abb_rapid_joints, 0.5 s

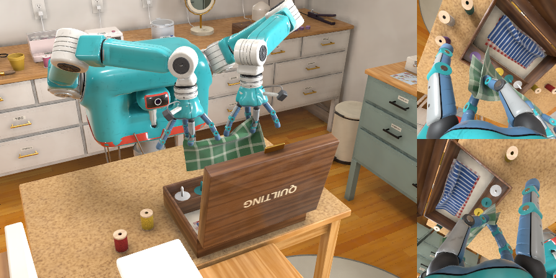R joints 128 29 -99 72 -56 80 68, 497 -9 217, 13 1 -99, -99 11 -12, 0, tips 0 -3 121, 83 0 119, 0 10 120, -76 0 122. L joints 127 55 -104 92 -60 79 47, 498 175 218, 13 1 -99, 99 -11 13, 0, tips 0 0 124, 75 0 122, 0 -10 126, -75 0 122. Torso joints 341. Base. Camera 1426 -341 794, -80 33 -50, 38 92 0
T_ROB_R: MoveAbsJ [127.9,29.2,-98.9,71.9,-55.8,80.1,68.3], vmax, fine, tool0;
T_ROB_R: g_MoveTo 0.0;
T_ROB_R: Set_thumb [0.0,-2.6,121.1];
T_ROB_R: Set_index [83.0,0.0,118.8];
T_ROB_R: Set_middle [0.0,9.7,119.7];
T_ROB_R: Set_ring [-75.7,0.0,122.0];
T_ROB_L: MoveAbsJ [127.5,55.0,-104.5,91.5,-59.7,78.7,47.4], vmax, fine, tool0;
T_ROB_L: g_MoveTo 0.0;
T_ROB_L: Set_thumb [0.0,0.4,123.8];
T_ROB_L: Set_index [75.3,0.0,122.1];
T_ROB_L: Set_middle [0.0,-9.6,125.8];
T_ROB_L: Set_ring [-75.4,0.0,122.1];
Set_torso [340.9];
Set_base [0.0,0.0,0.0];

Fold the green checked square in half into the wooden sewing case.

T_ROB_R: MoveAbsJ [128.0,29.0,-98.8,71.7,-55.7,80.2,68.4], vmax, fine, tool0;
T_ROB_R: Set_thumb [0.0,6.4,115.1];
T_ROB_R: Set_index [84.7,0.0,117.4];
T_ROB_R: Set_middle [0.0,-0.3,114.1];
T_ROB_R: Set_ring [-75.9,0.0,122.0];
T_ROB_L: MoveAbsJ [127.5,55.6,-104.5,92.1,-59.8,78.6,47.4], vmax, fine, tool0;
T_ROB_L: g_MoveTo 0.5;
T_ROB_L: Set_thumb [0.0,-14.2,114.1];
T_ROB_L: Set_index [75.2,0.0,122.2];
T_ROB_L: Set_middle [0.0,14.6,109.9];
T_ROB_L: Set_ring [-75.2,0.0,122.2];
Set_base [-0.1,0.0,0.0];
